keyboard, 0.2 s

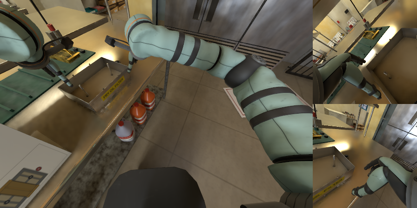R -101 276 390, -41 91 6, 14 0 99, 42, tips 13 2 104, 14 77 106, 5 36 68. L -334 261 284, 3 100 7, 84 1 -55, 81, tips 13 11 103, 20 -86 105, 6 -89 105. Base. Camera 1287, 1 83 56, 100 -1 0

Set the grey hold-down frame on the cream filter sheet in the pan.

R> z33 thumb 0 -8 -1 index 3 5 -1 middle 1 40 23
